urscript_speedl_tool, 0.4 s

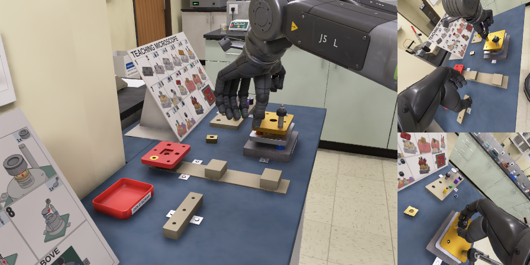R 165 307 914, 0 100 0, 27 0 96, 18, tips 14 29 124, 24 61 125, 6 64 125, -10 42 56, -22 42 51. L 89 236 620, 0 100 0, 38 0 -92, 36, tips 15 -21 124, 21 -72 125, 4 -72 125, -12 -73 122, -27 -75 109. Base. Camera 439, -1 40 92, 100 2 0

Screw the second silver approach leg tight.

speedl(in_tool([-0.001, -0.001, -0.001, 0.00, 0.00, 0.38]), a=5) # right
rq_move(247) # right
set_thumb([0.000, 0.000, 0.000]) # right
set_index([0.000, 0.000, 0.000]) # right
set_middle([0.000, 0.000, 0.000]) # right
set_ring([0.000, 0.000, 0.000]) # right
set_little([0.000, 0.000, 0.000]) # right
speedl(in_tool([0.001, 0.000, 0.000, 0.00, 0.00, 0.00]), a=5) # left
rq_move(160) # left
set_thumb([0.000, 0.000, 0.000]) # left
set_index([0.000, 0.000, 0.000]) # left
set_middle([0.000, 0.000, 0.000]) # left
set_ring([0.000, 0.000, 0.000]) # left
set_little([0.000, 0.000, 0.000]) # left
set_base([0.000, 0.000, 0.000])
